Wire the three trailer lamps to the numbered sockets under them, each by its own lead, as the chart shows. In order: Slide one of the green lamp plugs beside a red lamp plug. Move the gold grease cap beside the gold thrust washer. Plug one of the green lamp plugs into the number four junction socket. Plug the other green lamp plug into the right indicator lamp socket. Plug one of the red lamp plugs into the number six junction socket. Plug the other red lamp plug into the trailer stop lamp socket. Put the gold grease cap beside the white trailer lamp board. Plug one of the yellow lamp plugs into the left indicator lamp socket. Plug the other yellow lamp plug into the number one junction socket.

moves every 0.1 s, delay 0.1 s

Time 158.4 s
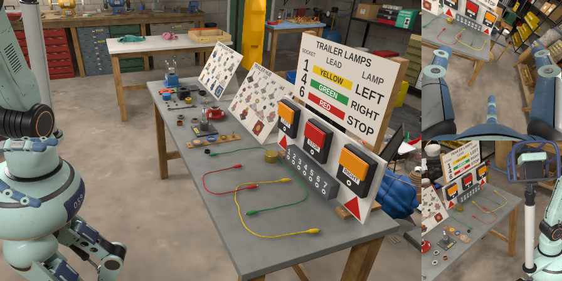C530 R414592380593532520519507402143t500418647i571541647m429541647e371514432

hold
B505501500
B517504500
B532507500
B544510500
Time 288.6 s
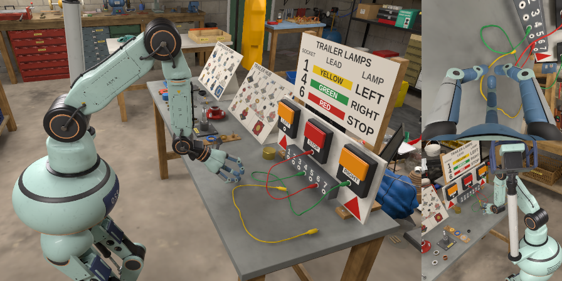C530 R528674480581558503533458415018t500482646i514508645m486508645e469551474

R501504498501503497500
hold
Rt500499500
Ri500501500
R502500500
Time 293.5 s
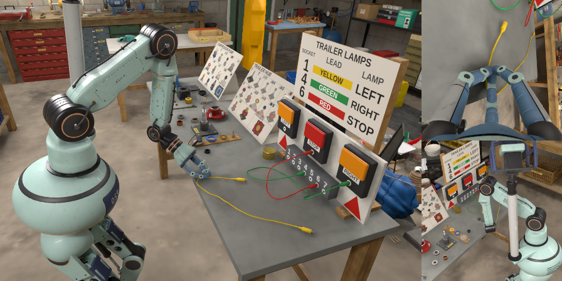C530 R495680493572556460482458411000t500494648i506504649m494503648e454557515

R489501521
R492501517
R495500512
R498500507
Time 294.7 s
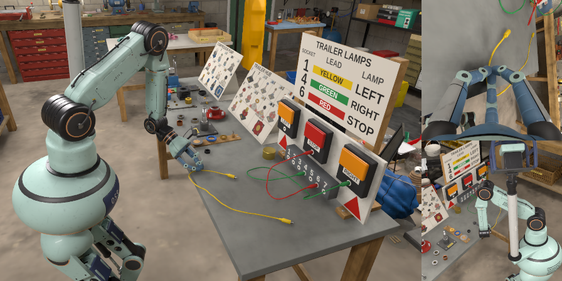C530 R490679503571556457480458411005t500488646i508504646m492504646e448556520

R500490499
R502487498
R504486497i501501500
R503490498
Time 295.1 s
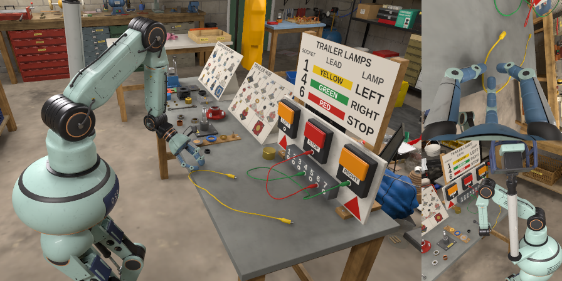C530 R491674502571556457480458411023t500480646i517509647m483509646e447551517

hold
R500500501
hold
R502500500
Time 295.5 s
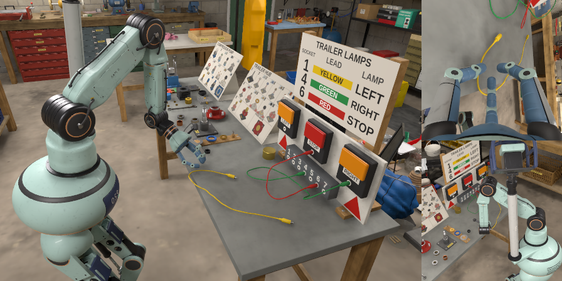C530 R491673502571556457480458411024t500480646i517510647m483509646e447551517

R510498498
R521496497500499500500
R532496495500498500500
R539498493500498500500
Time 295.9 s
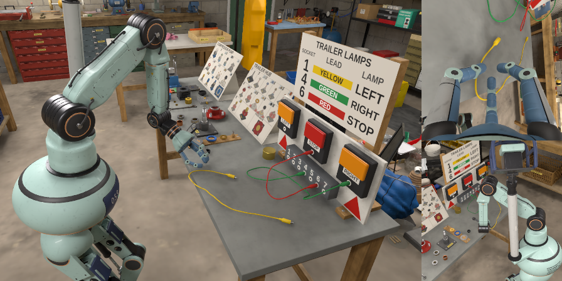C530 R498672501572556458480458411024t500480646i517510647m483509646e450550512

R537503492
R530507492501499500500
R520509493
R511508495
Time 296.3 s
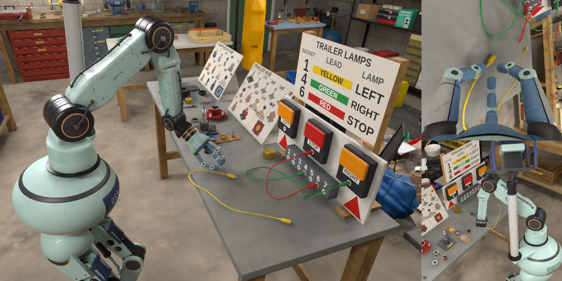C530 R513673498572556459482459411024t500480646i517510647m483509646e457553507

R504505497500499500500
hold
hold
hold
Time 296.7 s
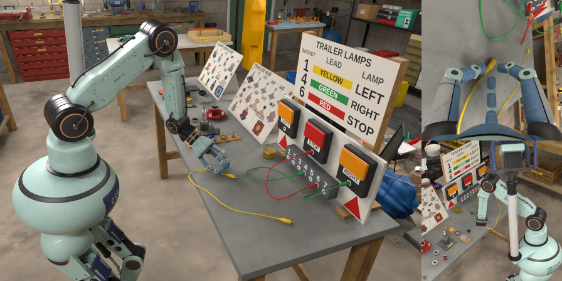C530 R514675497572556460483459411024t500480646i517510647m483509646e459554506

hold
R502501499
R504501498
R505501497
R504501497
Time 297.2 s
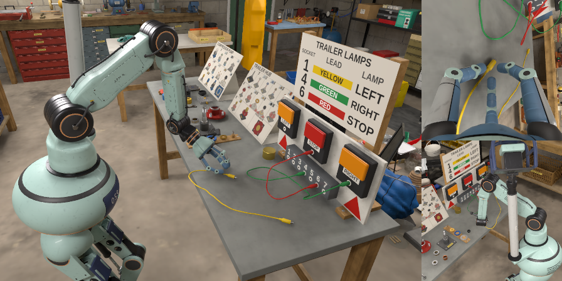C530 R516676496572556460483459411024t500480646i517510647m483509646e459554506

R504501497
R505501496500499499500
R505501496
R504502497
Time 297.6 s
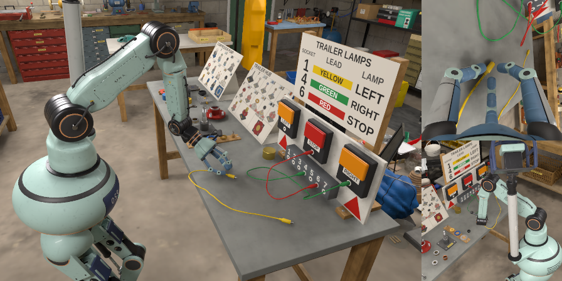C530 R518676494573556460483459411024t500480646i517510647m483509646e461555504

R504502497
R504502497
R504502497
R504502497
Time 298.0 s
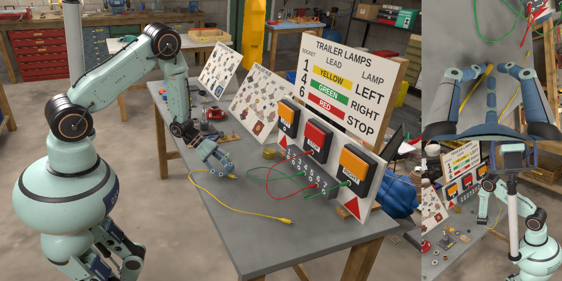C530 R519677493573556461483459410024t500480646i517510647m483509646e462556503

R503503497
R502504498
R502505499
R501505499
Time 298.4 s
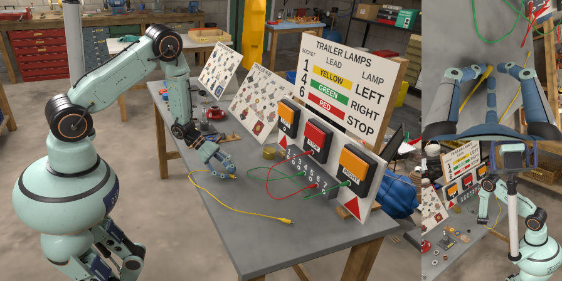C530 R521678492573556461483459410024t500480646i517510647m483509646e463558503

R501505500
R500500500
hold
hold
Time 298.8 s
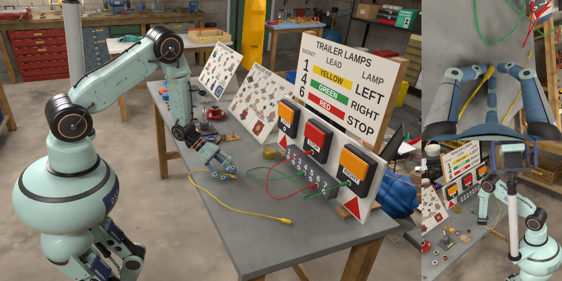C530 R521679492573556461483459410023t500480646i517510647m483510646e464558503

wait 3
Rt500501500i499499500m501500500
R500501500t500504500i496497500m504498500
hold
R501502500t500504500i495498500
Rt500504500i495498500m504497500
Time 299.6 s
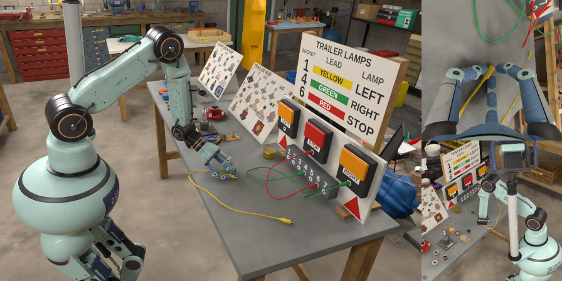C530 R521680492573556461483459410017t500484646i514508647m486508646e464559503

Rt500504500i496498500m501499500
R501501499t500501499i497498498m503498498
Rt500502498i496497497m505496497
R501501499t500501499i498499498m503496498
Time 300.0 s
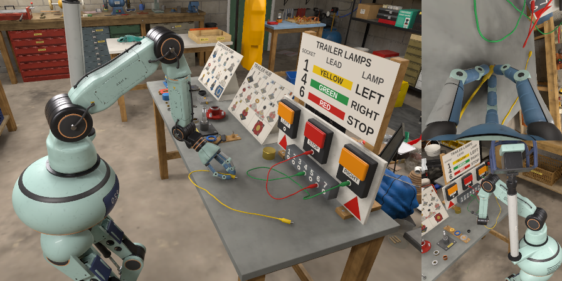C530 R521680492573556461483459410011t500486646i509505646m488508646e464559503

Rt500503499i498499499m504496498
hold
hold
R501499500
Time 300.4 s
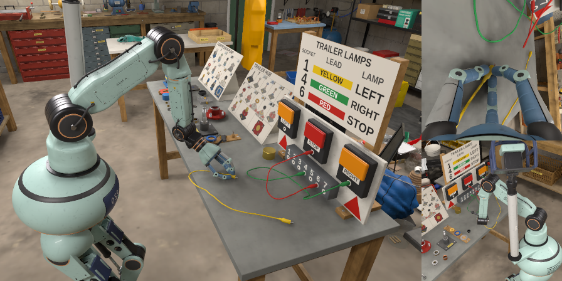C530 R521680492573556461483459410008t500486646i507504644m488508646e464559503

R501498500
R500496500
R500493500
R505489501500495500500
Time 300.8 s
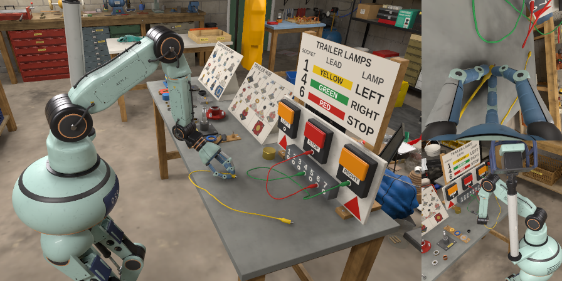C530 R522678492573556461483459410008t500486646i507504644m489508646e463557502

R512485502499489500500
R524485504499483499500
R535486508500479499500
R540489510500478499500
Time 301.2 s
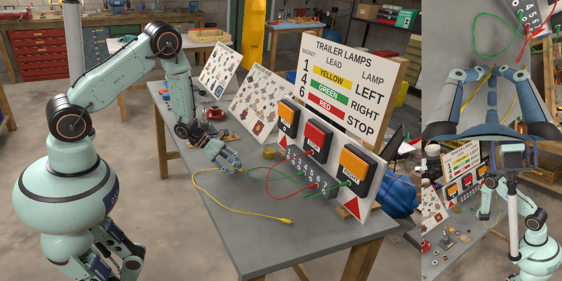C530 R532672495581555478504458409008t500486646i507504644m489508646e464553495

R542492511500478499500
R542495511500479499500
R542497511500480499500m503495498
R542499511500481499500t500504499i499499500
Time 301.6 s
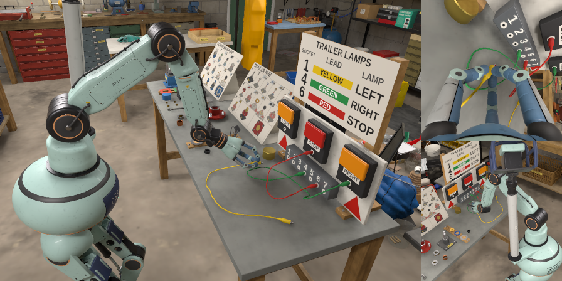C530 R550670500584554503531457415008t500486646i507504644m489508646e469554485

R542500511501482499500m504494498
R538501510501484499500
R532501508500487500500t500504498
R523502507500490500500
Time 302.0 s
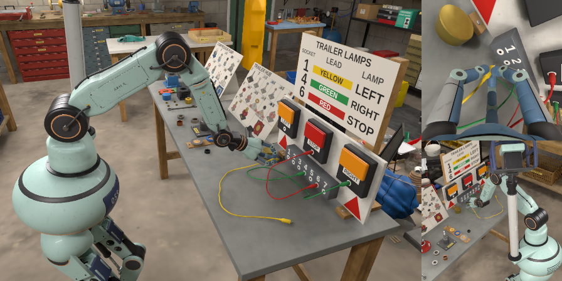C530 R566670505581553523549457424007t500486647i506503644m488507647e474560479

R515502505501494499500
R507501503501497500500m504495498
R502500500t500503499i501501500m503496498
hold
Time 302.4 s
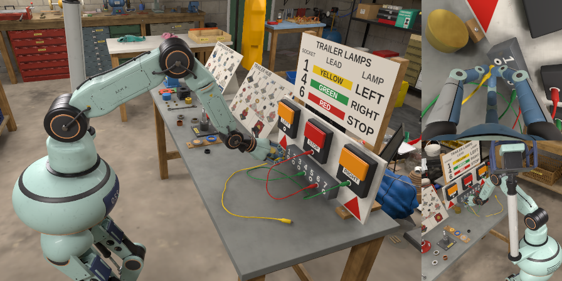C530 R570671507580553528553458427007t500486646i506503644m488508647e475562478

hold
R502499500499501501500
R504498501499502502500
R504498501500502502500
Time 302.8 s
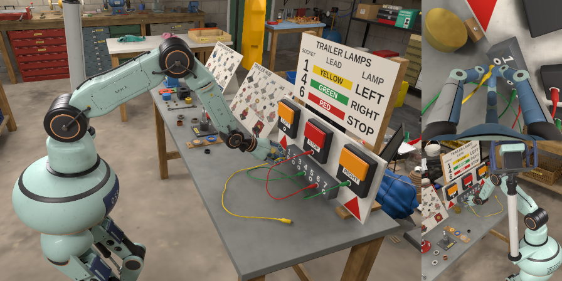C530 R571670507580555526553458426008t500486647i507504644m488507647e475562479

R504499501500501501500
R504500501
R503500502
R502500501
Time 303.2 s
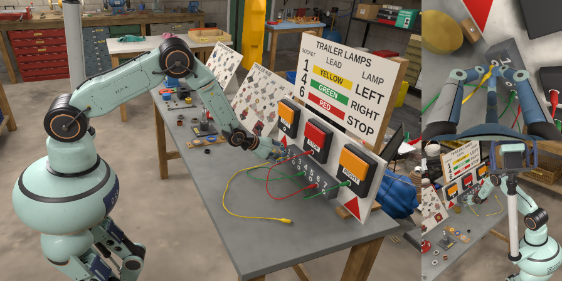C530 R573670507579555525553458426008t500486647i507504644m488507647e475563479

R502500501
R503500501
hold
R502500501
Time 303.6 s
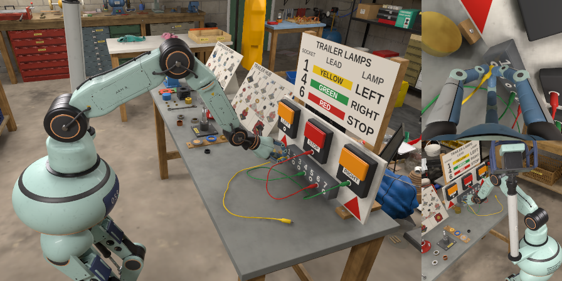C530 R573670507579555525553458426008t500486647i507504644m488507647e475563479

hold
R502500501
hold
Rt500504498i499499500m504495497
Rt500505498m505495497
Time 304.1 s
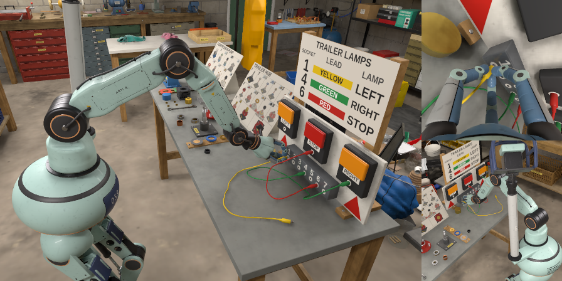C530 R574670508579555525553458426008t500486647i507504644m488507646e475563479

hold
Ri499499499
R502500500
hold
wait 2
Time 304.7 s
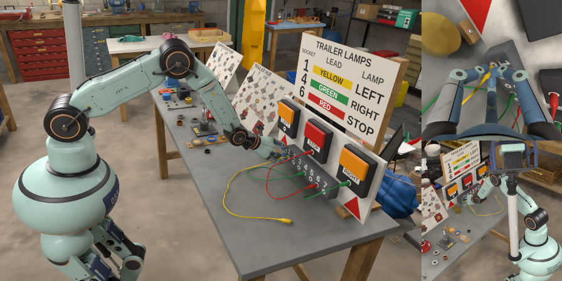C530 R574670507579555525553458426007t500486646i505503643m488507646e475563479

R502501501
hold
R503500501
hold
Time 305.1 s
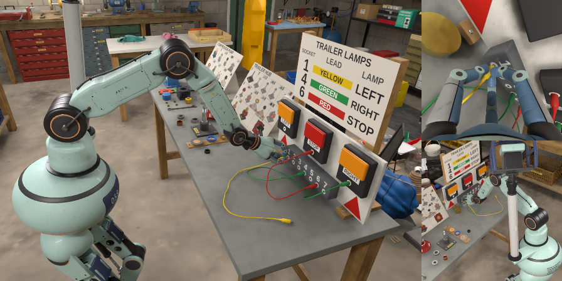C530 R574670508579555525553458426007t500486646i505503643m488507646e476563479

hold
hold
R500500500500500499500t500502499m503498499
R499501500501500498500t500499500m501500500
R499502500502500493500t500498500i502501500m498501500
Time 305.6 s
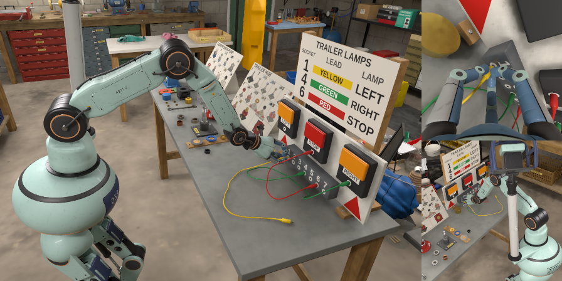C530 R574670508580555525552458426007t500486647i505503643m488507647e476564479

R499503499504499487500t500496500i504502500m496502500
R498504499505499484500t500496500
R497506499505499484500
R497506498505499485500i505503502
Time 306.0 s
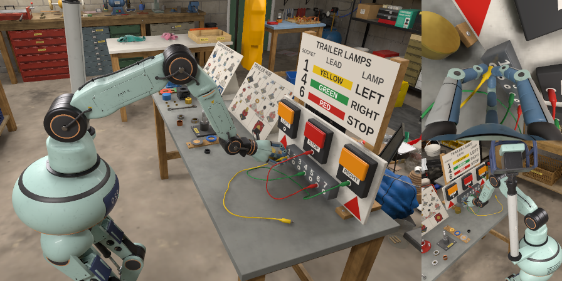C530 R574671508588537529545454424015t500482647i508504643m485509647e479571479

R497507498505499486500i506504503
R498504499503499490500i506504503
hold
Ri503502501
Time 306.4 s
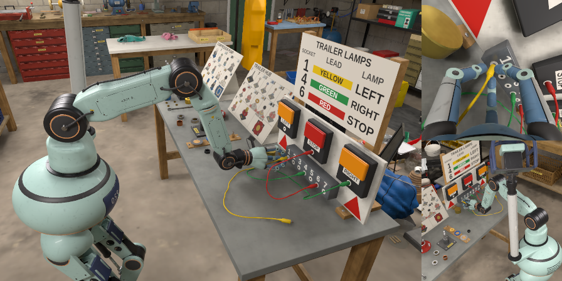C530 R573673507592521532538451421020t500481647i514508646m484509647e482578479

hold
Rt500505500i496498500m505497500
R501502501i496498500
R501503501t500505500i496498500
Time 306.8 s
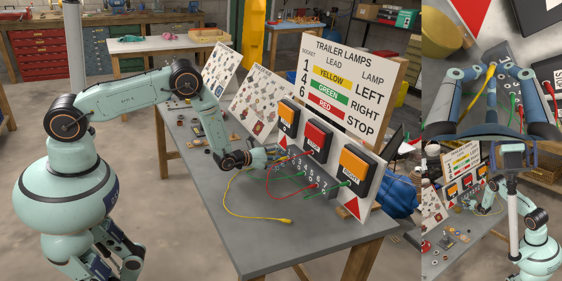C530 R573673507592520532538451421016t500484647i514508647m487508647e482579479

Rt500505500i496497500m505497500
R499501500t500505500i496497500m501499500
Rt500501500i498499500
Rt500509495i489494493m513492492
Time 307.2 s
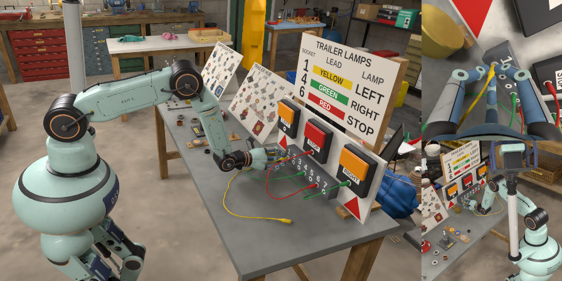C530 R573673507592520532538451421011t500487648i511507648m488507648e482579479

R501499500t500516490i480489486m522487485
R501498500t500518489i479488484m523486483
Ri480488486m522487485
R501499500t500516491
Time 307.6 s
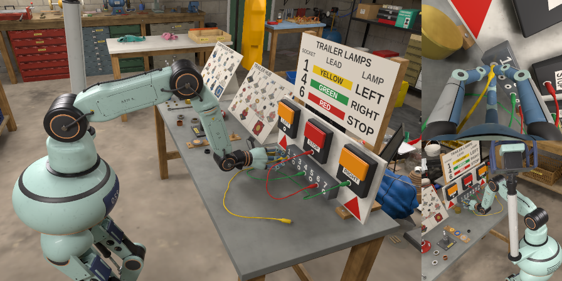C530 R573673507592521532538451421008t500489646i510506646m490506646e482579479

hold
hold
R498499499i480489486
R495499498
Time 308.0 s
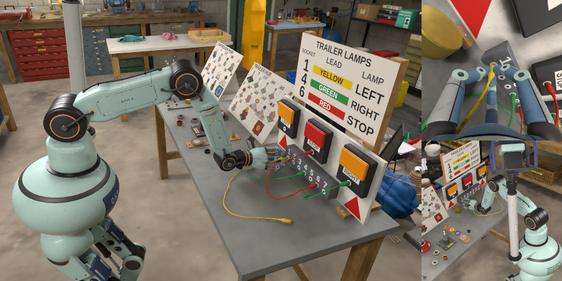C530 R573673507592521532538451422008t500489646i510506646m490506646e482579479

R492500497i479488485m523486484
R490498497i480489486m521487485
R488492499500500499500
R485484501501500498500
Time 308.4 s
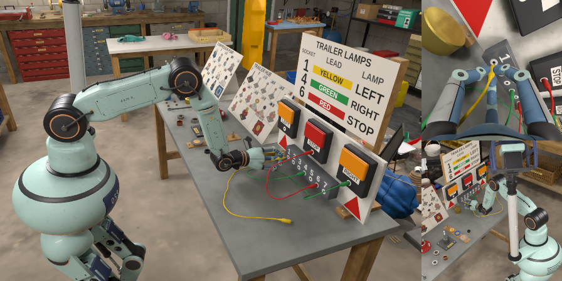C530 R568671506593520532538451422008t500489646i510506646m490506646e481576478

R482475509501500497500
R482468518501500496500i479488485m523486484
R487466526502500495500t500519489i476486482m525484481
R494469530502500494500t500521487i474485479m528483478
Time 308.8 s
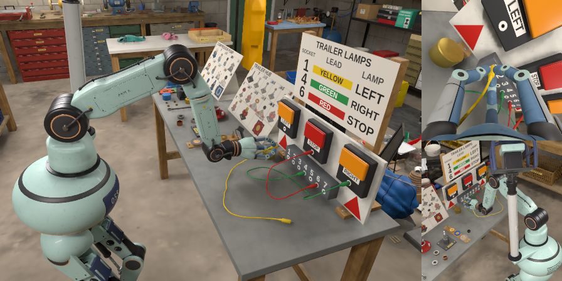C530 R561658513593514533535451420007t500489646i510506646m490506646e476566483

R503476530502500495500t500520488i475486481m526484479
R511484526502500496500t500515491i480489486m521487485
R513492517501500497500
R511498509
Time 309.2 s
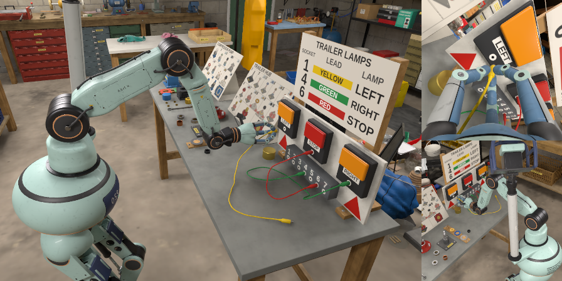C530 R565650524594507533532450419008t500489646i510506646m490506646e474565489

R506500504
hold
R500501500
hold
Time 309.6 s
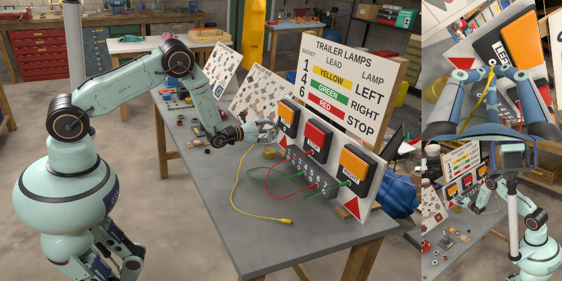C530 R566650525594507533532450419008t500488646i510506646m490506646e474566489

hold
hold
R504498501498500507500
R507497502495500514500
R506498502496499511500t500517491i479489485m522486484
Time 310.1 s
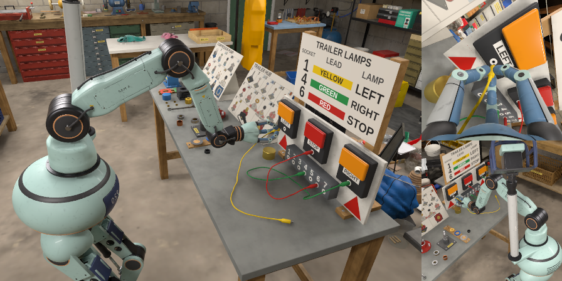C530 R568650526593515532535451420008t500488646i510506646m490506646e472561489

R504500501t500519489i476487482m525484481
R505500501500500501500t500518490i478488484m523485483
R504499501t500516491i480489486m521487485
R503500501
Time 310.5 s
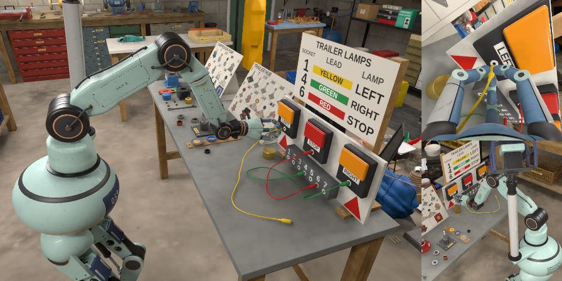C530 R570650526592521533539451422007t500489646i510506646m490506646e472560488

R503500501
R505499502
R506499502
R507499503t500518490i478488484m524485482
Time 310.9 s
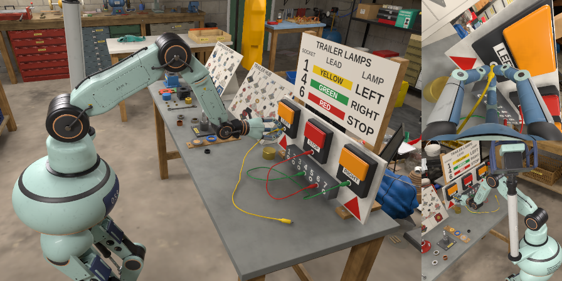C530 R571650527592522533539451422007t500488646i510506646m490506646e472561488

R508499503t500520488i475487481m526484479
R508499503t500522486i473485479m528483477
R508499502
R506499502
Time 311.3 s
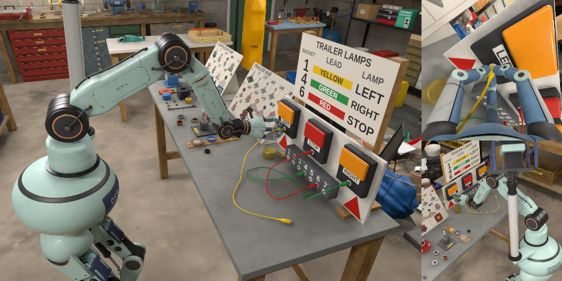C530 R572650527592522533539451422007t500489646i509506645m490506646e472562488

hold
R503499501
R501500500
R499500500
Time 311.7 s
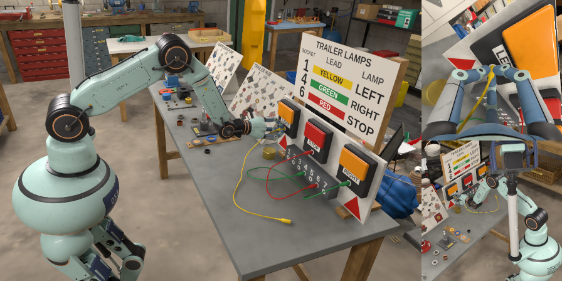C530 R573650527592522533539451422007t500489646i509506645m490506646e472562488

R498500499
Rt500519489i477487483m524484481
Rt500520488i475486481m526484480
R498499500t500522487i473485479m528482477
hold
Rt500517490i479488485m522486484
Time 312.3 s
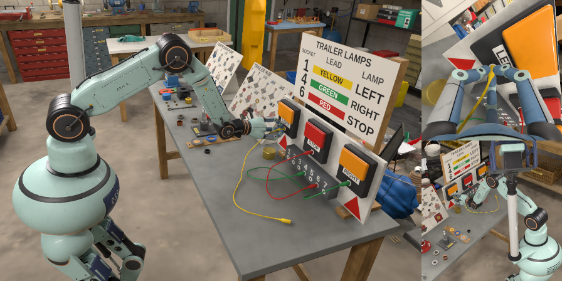C530 R572650527592522533539451422007t500488646i509506646m490506646e472562488

Rt500506497i492496496m508495496
R499500500t500499500i501501500m499501500
R498500499t500497500i503502500m497502500
R497500499t500495500i504502500m496502500
R493498497t500490500i509505500m491505500
R488496496m493504500
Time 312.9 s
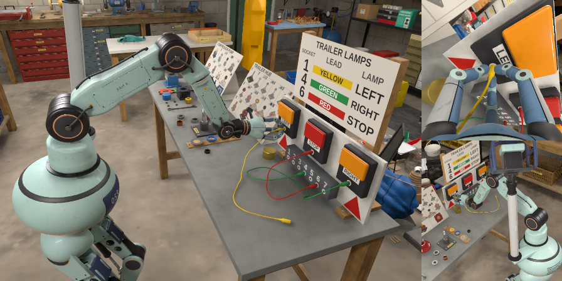C530 R571650527592522533539451422015t500484646i513508646m487508647e472560488

R483490494t500495500i506503500
R480484493m498501500
R481477494
R484475495
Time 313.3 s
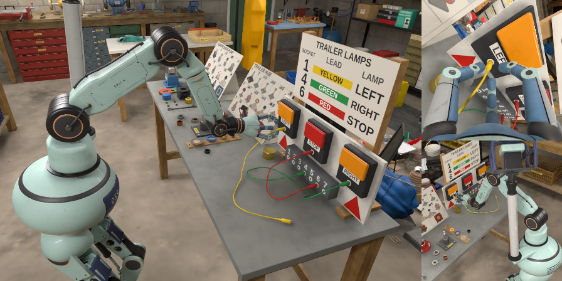C530 R564644524592522533539451422030t500477646i520511646m480512647e467552486

R491484497
hold
hold
hold
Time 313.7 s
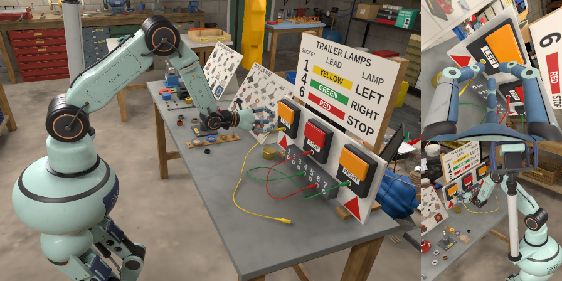C530 R560639523592522533539451422030t500477646i520511646m480512647e464548485

hold
R488500492500502501500t500501500i498499500m503498499
R477501481499505503500t500507497i491495496m510494495
R473505466498508504500t500502499i497499499m503498498
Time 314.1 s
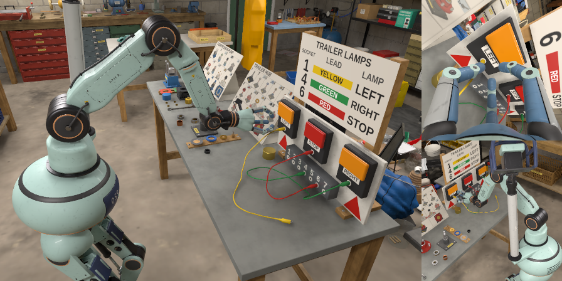C530 R557639520592523530538452421028t500478646i519511646m481511646e462545484

R476511454498510505500t500508497i490495495m510494495
R482515447499511506500t500499501i501500501m499501501
R489518444499512507500t500505499i494496498m506496498
R494519442499512507500t500495503i506503504m494504504
